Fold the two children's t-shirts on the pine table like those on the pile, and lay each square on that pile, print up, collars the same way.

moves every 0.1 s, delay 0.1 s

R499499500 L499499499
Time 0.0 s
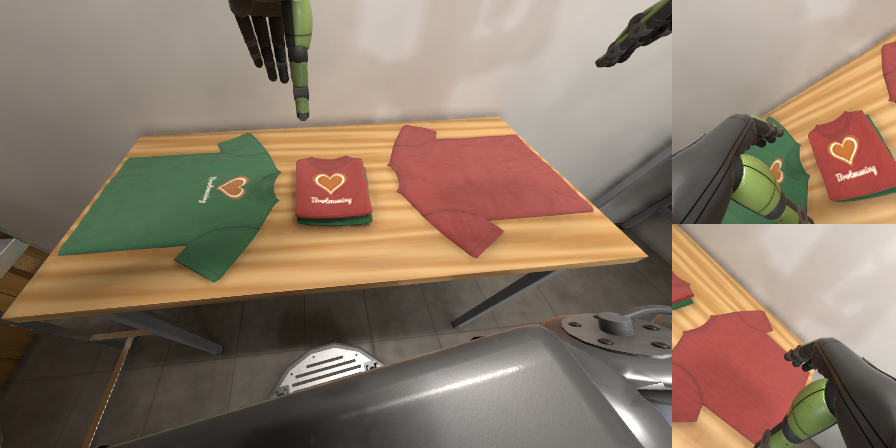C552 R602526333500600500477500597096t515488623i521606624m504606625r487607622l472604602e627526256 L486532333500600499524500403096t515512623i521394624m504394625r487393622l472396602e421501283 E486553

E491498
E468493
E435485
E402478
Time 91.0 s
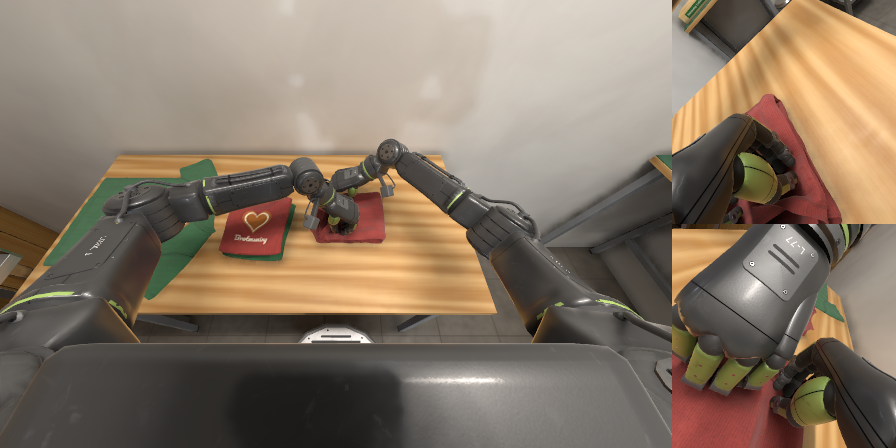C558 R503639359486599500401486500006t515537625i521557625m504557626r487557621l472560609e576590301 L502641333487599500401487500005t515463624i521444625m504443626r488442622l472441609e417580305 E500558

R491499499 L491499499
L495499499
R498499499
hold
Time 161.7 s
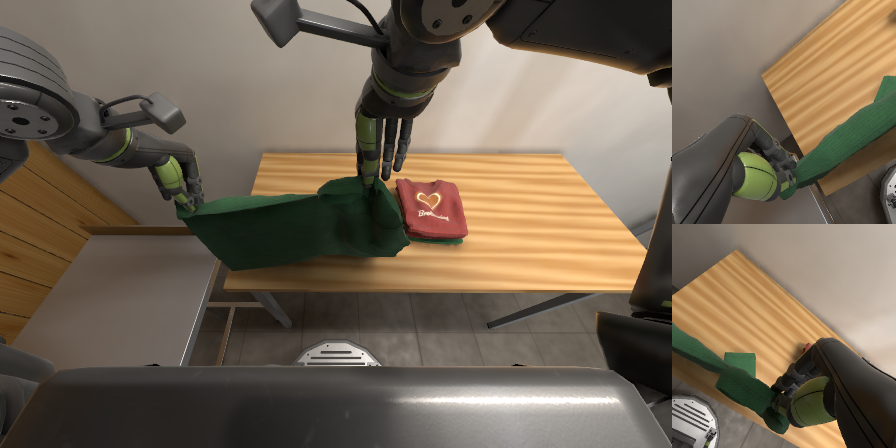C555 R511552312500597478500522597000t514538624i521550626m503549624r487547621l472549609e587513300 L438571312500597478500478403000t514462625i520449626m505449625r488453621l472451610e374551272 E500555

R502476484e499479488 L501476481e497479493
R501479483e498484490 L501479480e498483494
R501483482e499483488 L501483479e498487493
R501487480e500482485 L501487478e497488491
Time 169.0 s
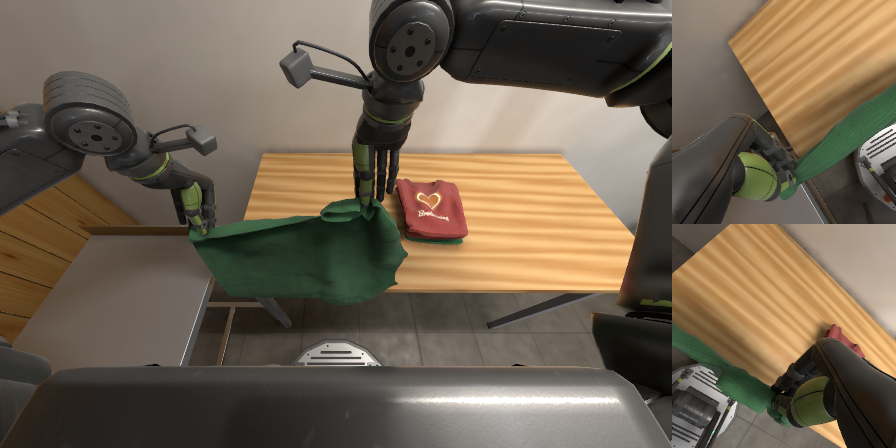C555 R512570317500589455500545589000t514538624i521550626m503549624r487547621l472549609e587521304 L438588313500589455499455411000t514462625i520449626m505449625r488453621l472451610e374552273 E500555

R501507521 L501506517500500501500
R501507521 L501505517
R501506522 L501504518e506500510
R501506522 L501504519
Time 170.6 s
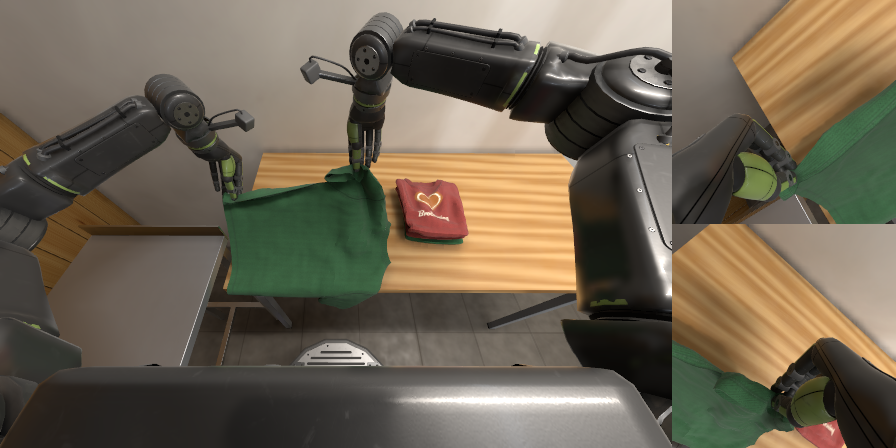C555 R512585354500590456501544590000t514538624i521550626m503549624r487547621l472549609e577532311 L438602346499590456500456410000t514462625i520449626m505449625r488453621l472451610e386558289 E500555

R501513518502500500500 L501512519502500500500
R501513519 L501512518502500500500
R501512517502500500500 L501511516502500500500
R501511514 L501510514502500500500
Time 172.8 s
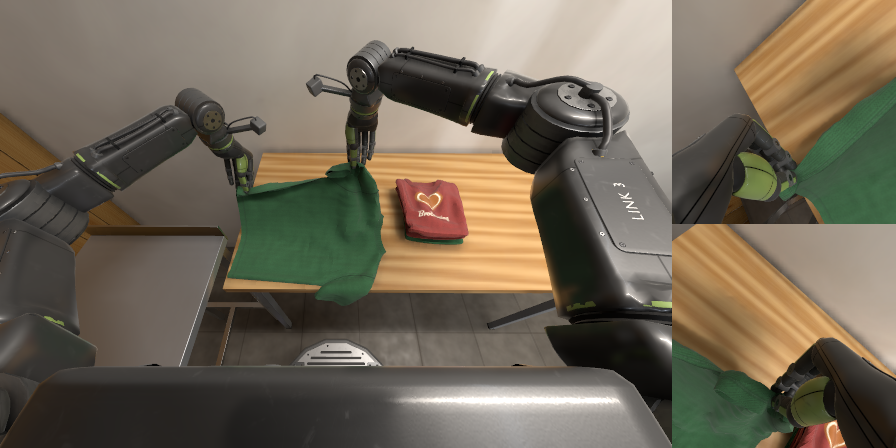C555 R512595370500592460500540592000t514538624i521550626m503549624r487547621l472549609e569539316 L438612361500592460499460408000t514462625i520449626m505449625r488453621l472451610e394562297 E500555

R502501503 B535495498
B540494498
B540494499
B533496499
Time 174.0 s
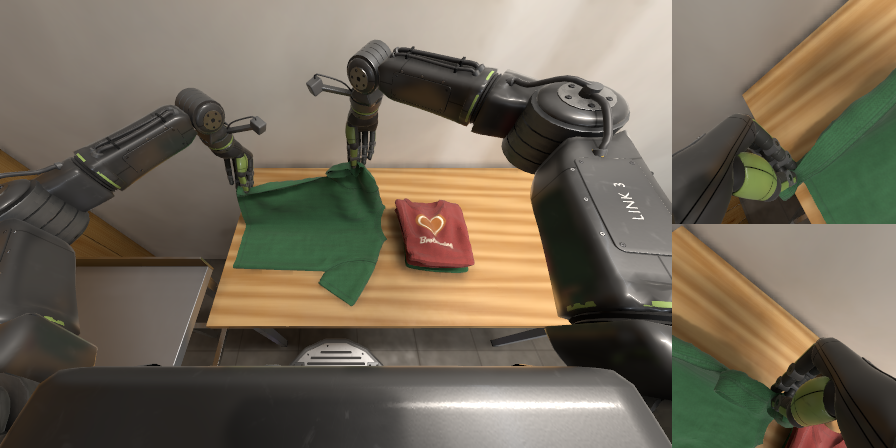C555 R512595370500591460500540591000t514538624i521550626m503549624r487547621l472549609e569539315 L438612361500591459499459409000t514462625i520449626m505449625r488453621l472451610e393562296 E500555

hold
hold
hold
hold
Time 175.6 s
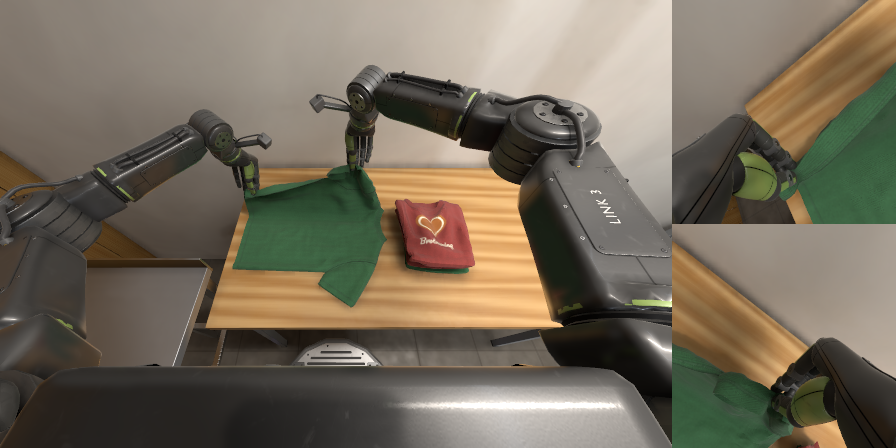C555 R512606379500596472500528596000t514538624i521550626m503549624r487547621l472549609e567546315 L439623368500596472500472404000t514462625i520449626m505449625r488453621l472451610e394567295 E500555

R501512508506500500500 L502511506505499500500
R502513507506500500500 L501511506505500500500
R502513507506500500500 L501511506506500500500
R501512507506500501500 L501511505506500500500
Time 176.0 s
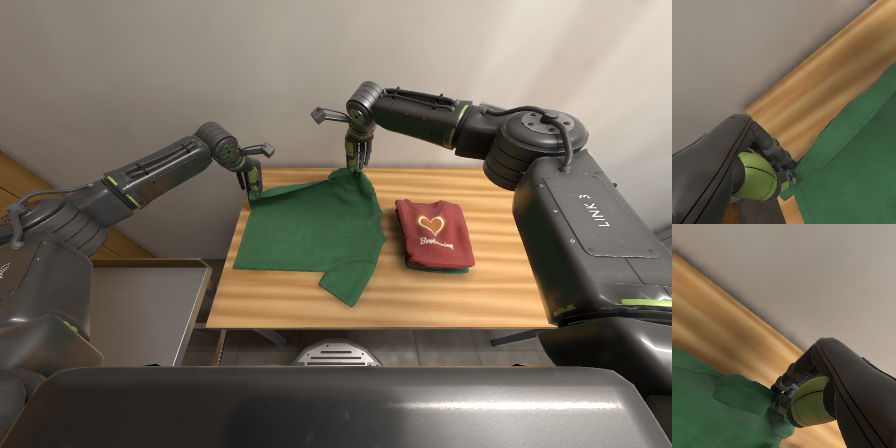C555 R512612384501598480500520598000t514538624i521550626m503549624r487547621l472549609e567549315 L439629372500598479500479402000t514462625i520448626m505449625r488453621l472451610e395570294 E500555

R501513506505500501500 L501511504506500500500
R502514505505500500500e497505500 L501511505506500501500
R501513505506500500500e497504500 L501511504506500501500
R500510504506500500500e498507500 L501509503506500500500
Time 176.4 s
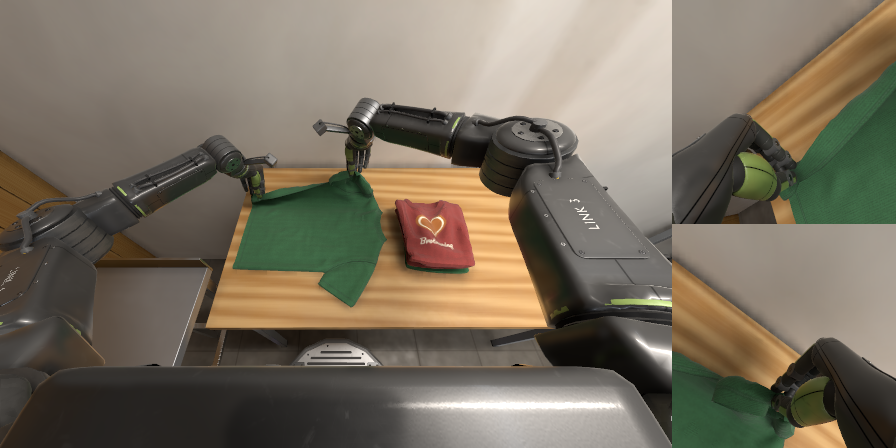C555 R512618387500599487500513599000t514538624i521550626m503549624r487547621l472549609e567551315 L439634374500599486500486401000t514462625i520448626m505449625r488453621l472451610e395572294 E500555

R501509503504500500500e498509500 L501507502505500500500e501504499
R501507502503500500500e497507500 L501505501503500500500e502501501
R501504501 L501502502503500500500
R502503499501500500500
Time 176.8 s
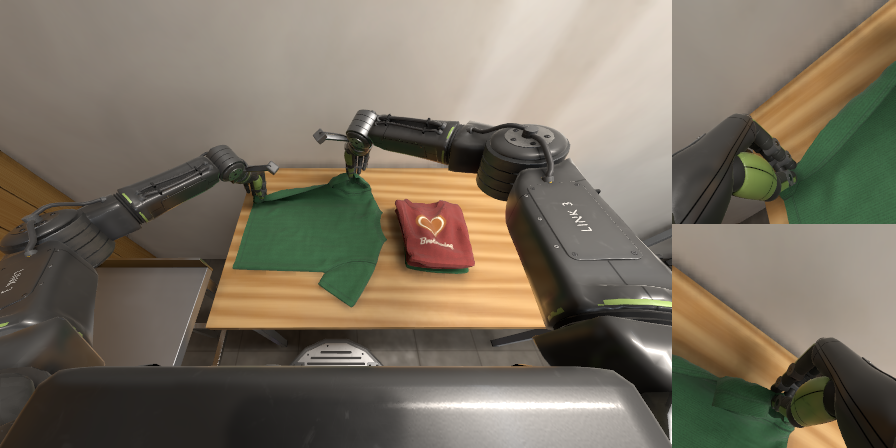C555 R512622389500600492500508600000t514538624i521550626m503549624r487547621l472549609e566553315 L439637376500600492500492400000t514462625i520448626m505449625r488453621l472451610e395574293 E500555

hold
hold
R501498499
hold
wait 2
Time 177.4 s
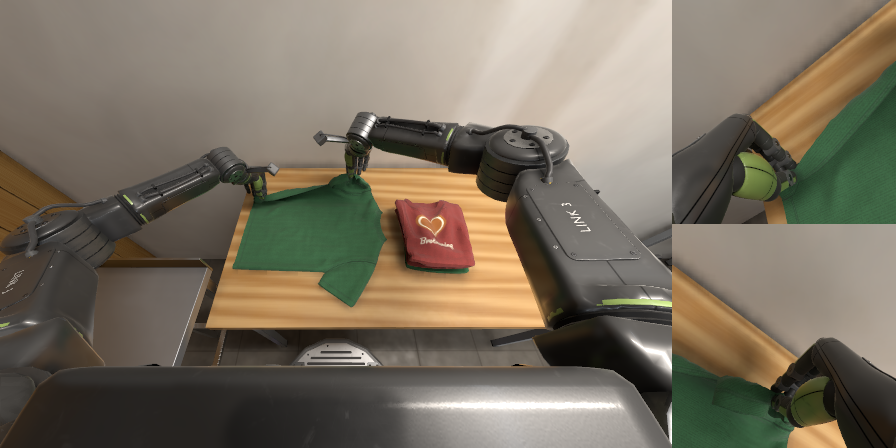C555 R512622389500600493500507600000t514538624i521550626m503549624r487547621l472549609e566554315 L439637376500600493500493400000t514462625i520448626m505449625r488453621l472451610e395574293 E500555

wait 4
R501499496
R501499493 L501499498
R501499491
R501500488 L501499497
R501500484 L501499497
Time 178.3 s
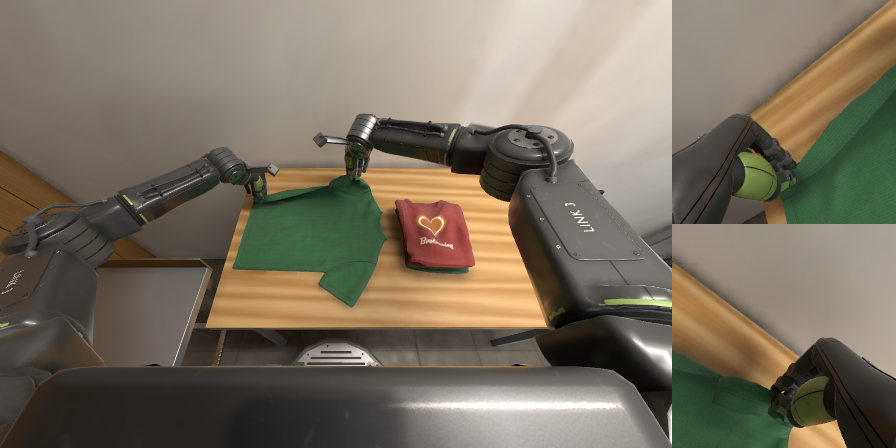C555 R512622386500600493500507600000t514538624i521550626m503549624r487547621l472549609e569553315 L439637376500600493500493400000t514462625i520448626m505449625r488453621l472451610e395574292 E500555

R502501482 L500499496
R501501481 L501498496
R501502481 L501498497499499500500
R500502481e507497498 L501499497
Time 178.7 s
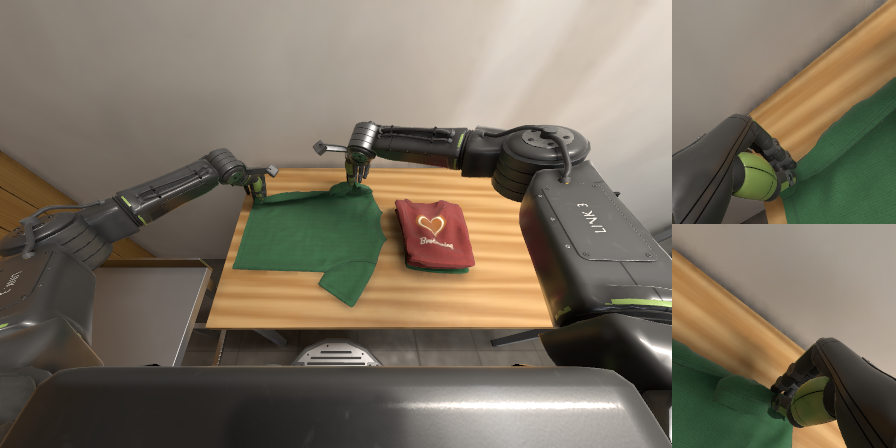C555 R513623380500600493500507600000t514538624i521550626m503549624r487547621l472549609e572553314 L439637375500600493500493400000t514462625i520448626m505449625r488453621l472451610e394574292 E500555

R501503482 L501499497500500500500
R501504482 L501500496
R500506481499500501500 L501500496
R500505481 L501500496
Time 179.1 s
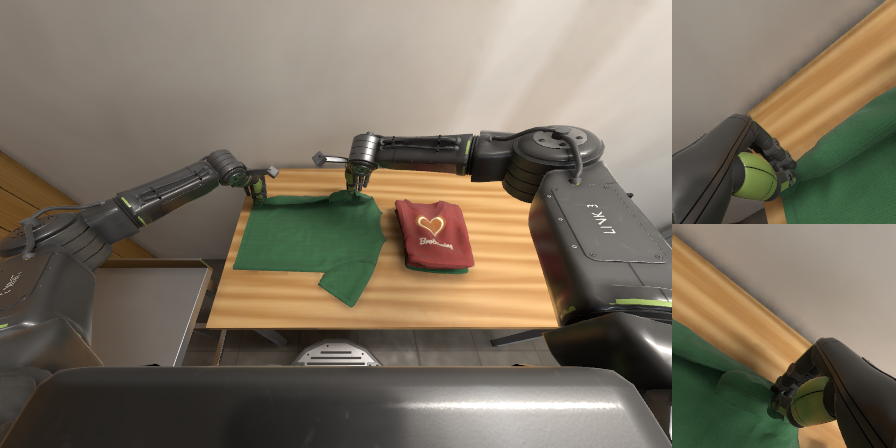C555 R512626373500600493500507600000t514538624i521550626m503549624r487547621l472549609e576553313 L439638374500600493501493400000t514462625i520448626m505449625r488453621l472451610e394575292 E500555

R500505482 L500500496
R501507482 L500500496
R501508483 L501500497
R500509484e500503500 L501501497
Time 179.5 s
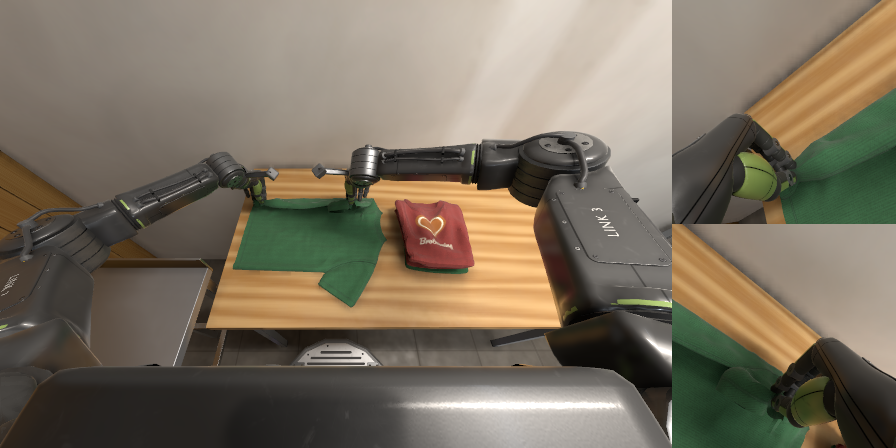C555 R512629365499600493500507600000t514538624i521550626m503549624r487547621l472549609e579554312 L439639373500600493501493400000t514462625i520448626m505449625r488453621l472451610e393575291 E500555

R500509485 L501501497
R500510486 L500501497
R501511486 L501500497
R501511488 L501500497
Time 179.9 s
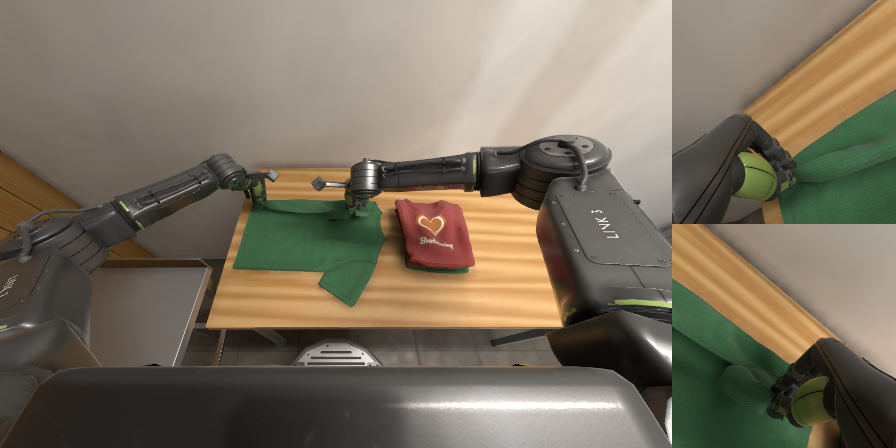C555 R512633359500600493500507600000t514538624i521550626m503549624r487547621l472549609e580556312 L439639372500600493501493400000t514462625i520448626m505449625r488453621l472451610e393575291 E500555

R501509491 L501500498
R500507493
R500505495 L501500499
hold
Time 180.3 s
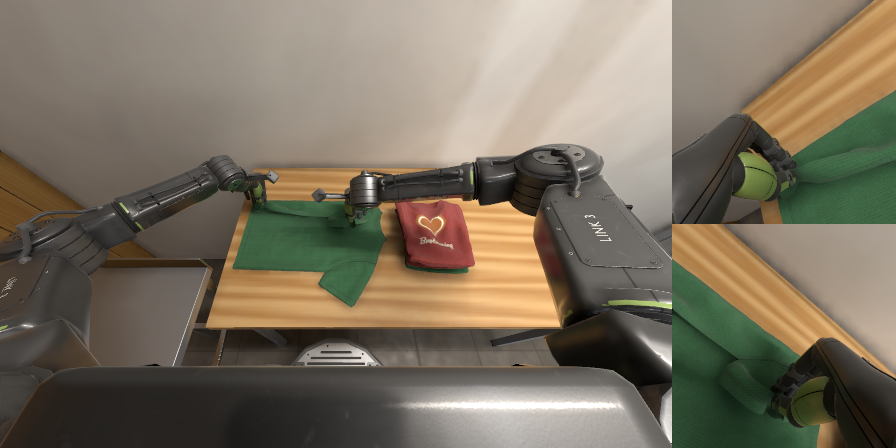C555 R512637355500600493500507600000t514538624i521550626m503549624r487547621l472549609e580559311 L439640371500600493501493400000t514462625i520448626m505449625r488453621l472451610e393575290 E500555

hold
hold
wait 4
R501499498
R501499496
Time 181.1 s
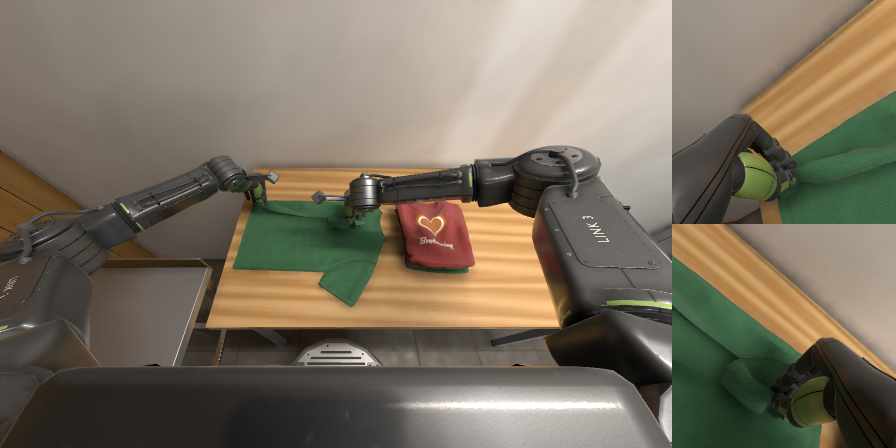C555 R512638355500600493500507600000t514538624i521550626m503549624r487547621l472549609e580559311 L439640371500600493501493400000t514462625i520448626m505449625r488453621l472451610e393576290 E500555

R501499494
R501499494
R501500494
R501500494
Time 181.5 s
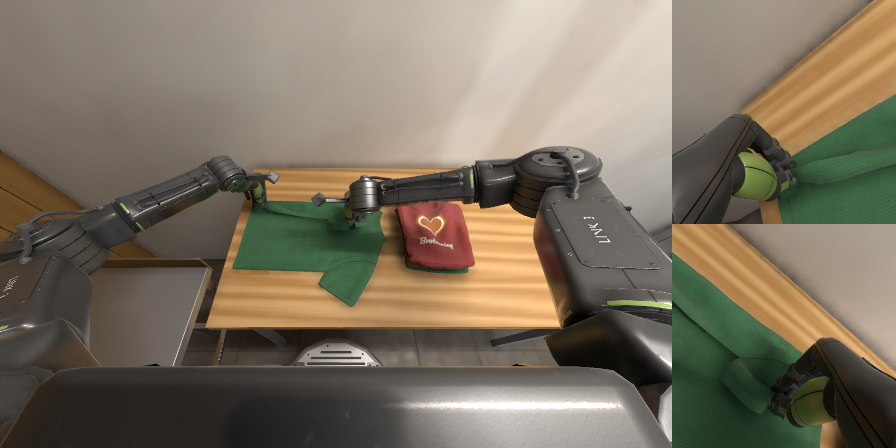C555 R512638353500600493500507600000t514538624i521550626m503549624r487547621l472549609e580559311 L439640371500600493501493400000t514462625i520448626m505449625r488453621l472451610e393576290 E500555

hold
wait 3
Rt504526489i498486494m501497498r500503501l499503501 Lt504472488i499515494m500505497r500497501l500497500
Rt502507496i499503499m501509500r500511501l498512502 Lt502490495i500500498m499494499r499490501l498487501
Rt501487500i500519500m500517501r499522502l499523501 Lt501511500i502487501m499487500r499480501l499481501
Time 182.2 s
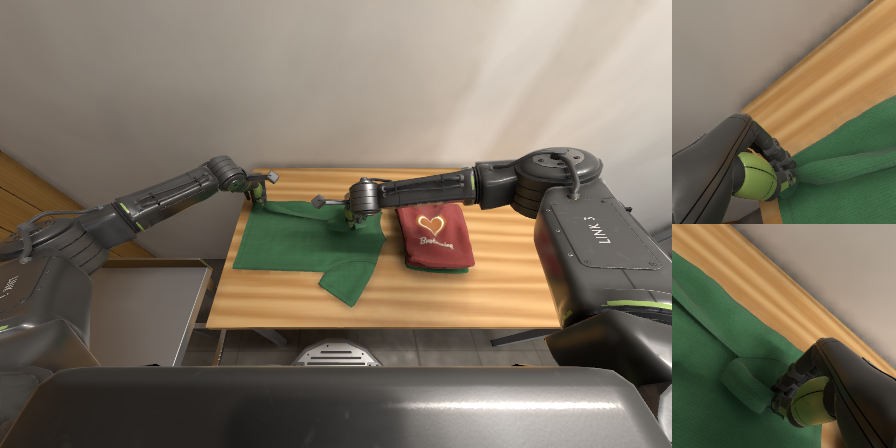C555 R512638352500600493500507600000t514539624i520551626m503550624r487549622l472551610e581559311 L439640371500600493501493400000t513461625i518448626m505448625r487451622l472450610e393576290 E500555

Rt502479501i501522500m501520501r500520500l501524499 Lt502517500i502483500m500483500r500480500l500481500
Rt501477501i501520499r501513499 Lt501519501i501484500m500485501l502490499
Rt500489500i500509499m500510500r501508499l502507499 Lt500509500i500491499m500492500r501493499l502494499
Rm500505500r500506500 Li500497499l501497499
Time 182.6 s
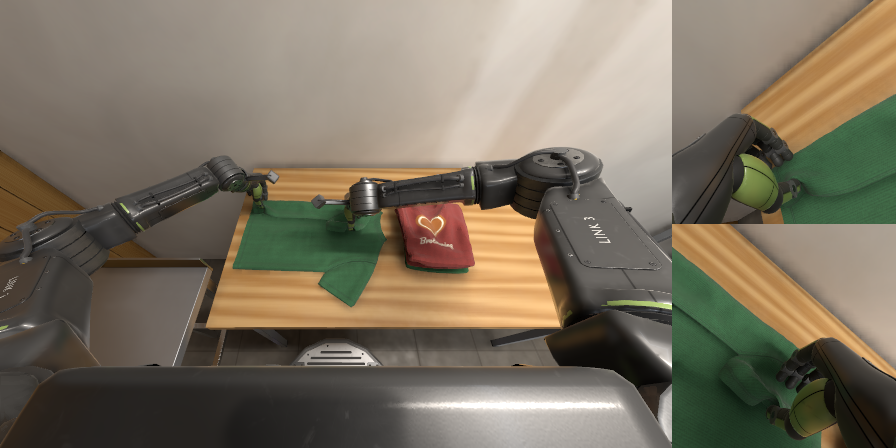C555 R512638352500600493500507600039t515519624i521574625m504571625r487571622l472577609e581559311 L439640371500600493501493400032t515477624i521430626m504430625r487430622l472430610e393576290 E500555

Rr500504500
Rt500501500 Ll500499500
hold
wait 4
R501496499 L501496498
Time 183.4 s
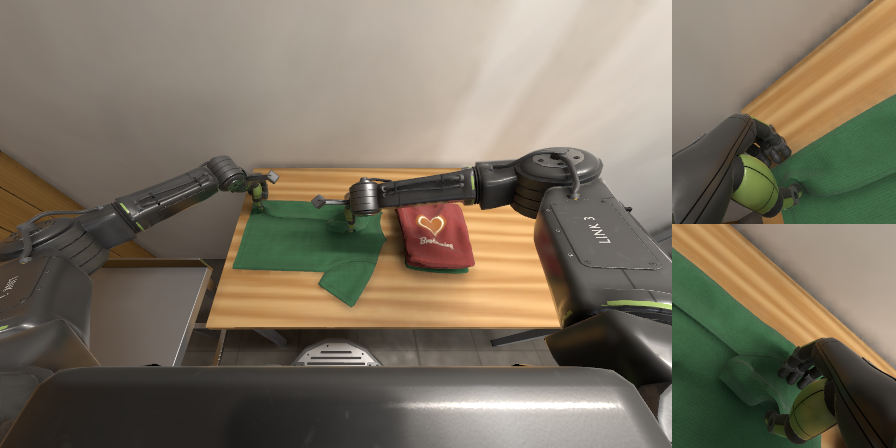C555 R512638352500600493500507600042t515519624i521575625m504575625r487576622l473578609e581559311 L439640371500600493501493400034t515478624i521429625m504429625r488428622l473427609e393576290 E500555

R501492498 L501491498
R501489498e500492501 L500488498
R501488498 L501488498
R500488498 L501488498
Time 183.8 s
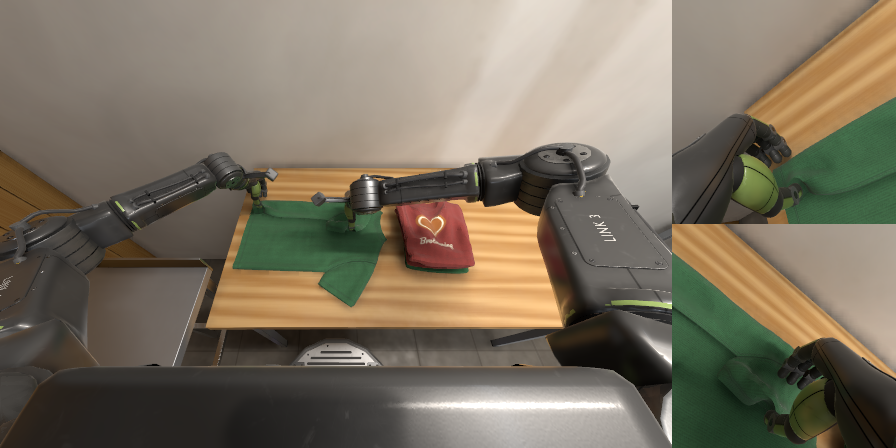C555 R512634352499600493500507600042t515519624i521575625m504575625r487576622l473578609e581557311 L439636371500600493501493400034t515478624i521429625m504429625r488428622l473427609e392574290 E500555

R501489498 L501488498
R501489498 L500488498
R501489498 L500489498
R501488498 L501488498
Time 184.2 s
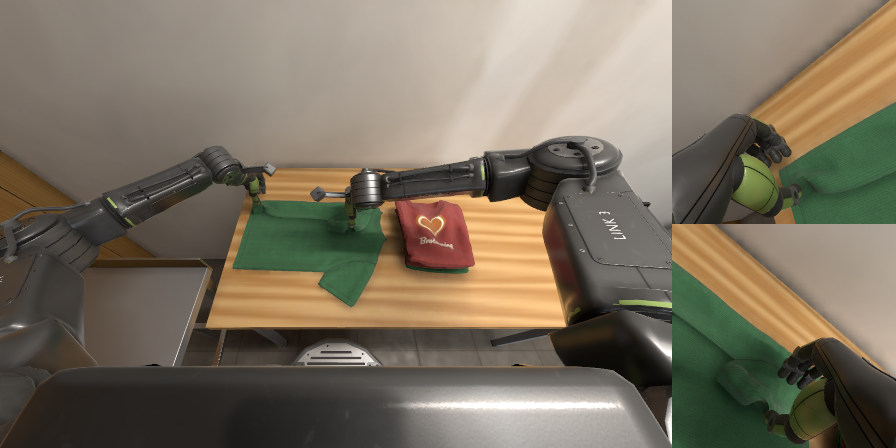C555 R512631351500600493500507600042t515519624i521575625m504575625r487576622l473578609e582555311 L439632371500600493501493400034t515478624i521429625m504429625r488428622l473427609e391573290 E500555

R501488498 L501488498
R501491498 L501491499
hold
hold
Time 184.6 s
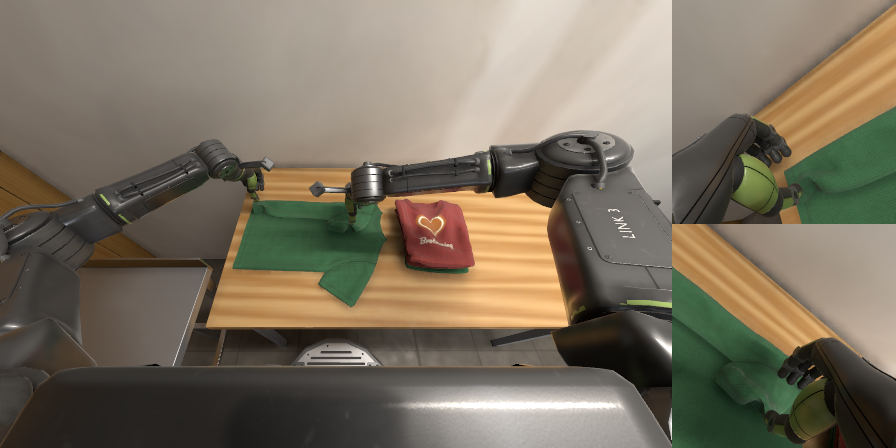C555 R512627351500600493500507600042t515519624i521575625m504575625r487576622l473578609e583553311 L439629371500600493501493400034t515478624i521429625m504429625r488428622l473427609e390571290 E500555

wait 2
R501502500
R501506500
R501510501
R501511501499500500500
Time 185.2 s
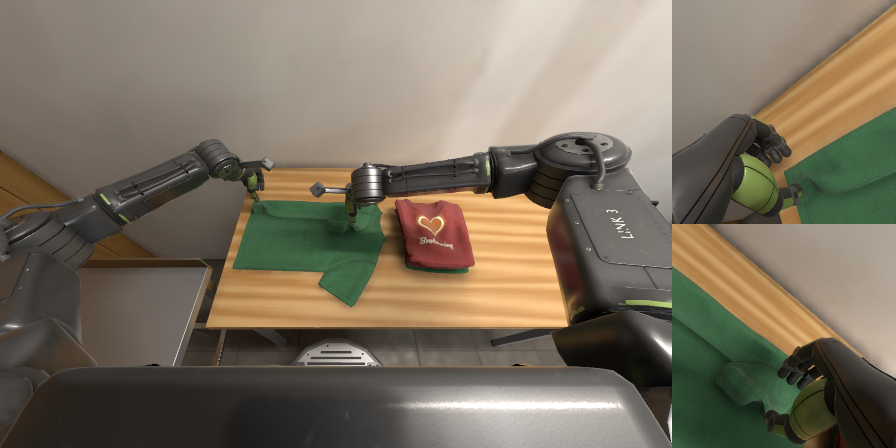C555 R512628351500600493500507600042t515519624i521575625m504575625r487576622l473578609e583554311 L439629371500600493501493400034t515478624i521429625m504429625r488428622l473427609e390571290 E500555

R501512501e494503502
R501513501499500500500e493505502
R501513502
R501512502499500500500
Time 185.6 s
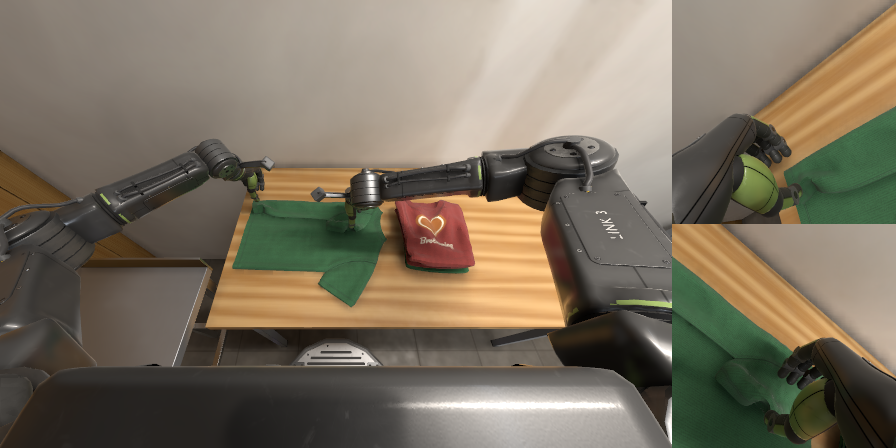C555 R512635352500600491500509600042t515519624i521575625m504575625r487576622l473578609e581557311 L439629371500600493501493400034t515478624i521429625m504429625r488428622l473427609e390571290 E500555

R501510501
R501507500
R501503500500500500500
L501498498
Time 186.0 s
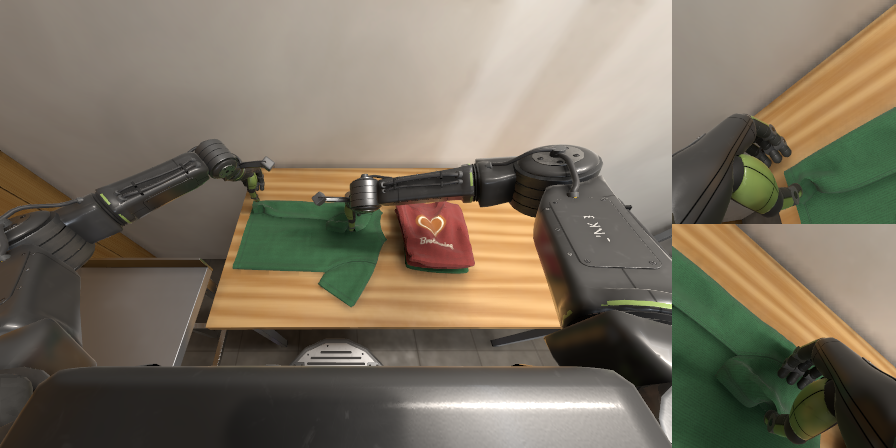C555 R512639353500599490500510599042t515519624i521575625m504575625r487576622l473578609e580559311 L439629371500600493501493400034t515478624i521429625m504429625r488428622l473427609e390571290 E500555

R501499499
hold
Rt500504500i500496500m500495500r500495500l500496500
R501500499
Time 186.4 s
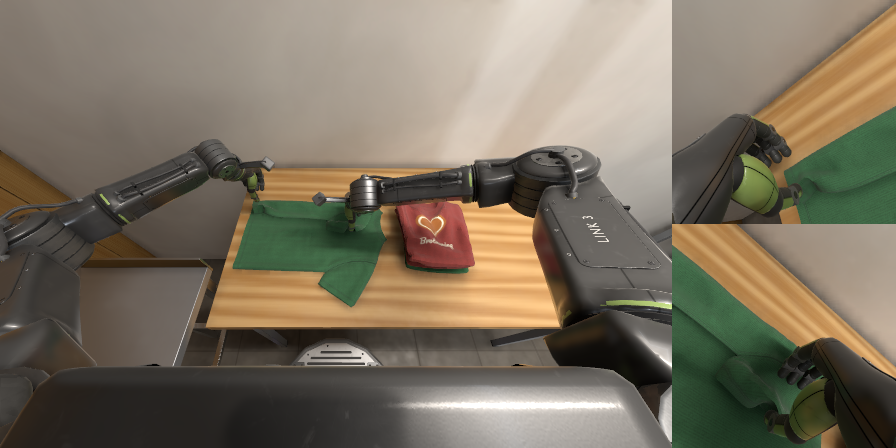C555 R512639353500599490500510599042t515519624i521575625m504575625r487575622l473577609e580559311 L439629370500600493501493400034t515478624i521429625m504429625r488428622l473427609e390571290 E500555

R501502499t500504501m500495500r500495500l500496500
R501503499t500503501i500497501m500495500r500495500l500496500
R501502499t500504500i500497501m500495500r500495500l500496500
R500501499t500506500i500496500m500495500r500494500l500496500
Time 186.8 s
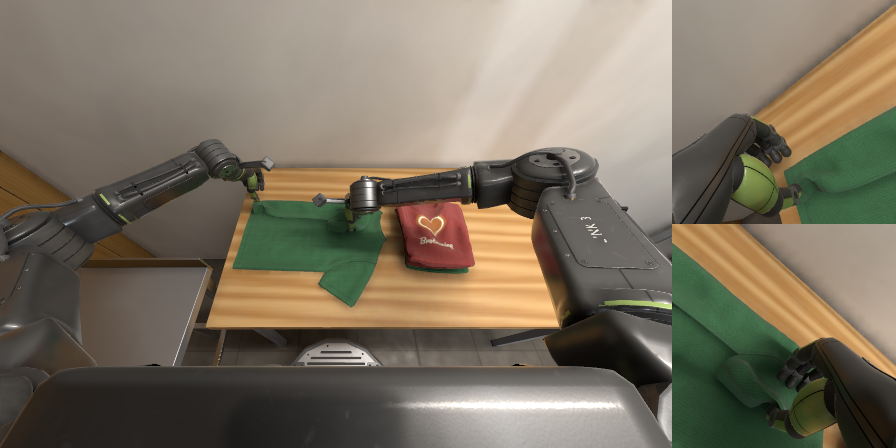C555 R512640353500599490500510599029t515524625i521570626m504567625r487567622l473571609e580560311 L439629370500600493501493400034t515478624i521429625m504429625r488428622l473427609e390571290 E500555

Rt500506500i500493500m500495500r500494500l500495500
Rt500505500i500494500m500495500r500494500l500495500
Rt499505500i500494500m500495500r500494500l500495500
Rt499506500i500494500m500495500r500494500l500494500
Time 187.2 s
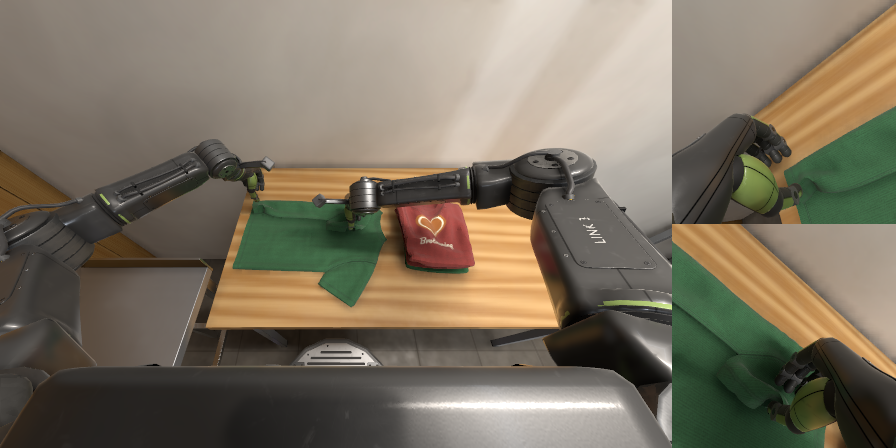C555 R512641353500599490500510599016t515531625i521562626m504561626r487560622l472565609e580560311 L439629370500600493501493400034t515478624i521429625m504429625r488428622l473427609e390571290 E500555

Rt500506500i500494500m500495500r500494500l500494500
Rt500506500i500494500m500495500r500494500l500494500
Rt500506500i500493500m500494500r500494500l500494500
Rt500506500i500493500m500494500r500494500l500494500
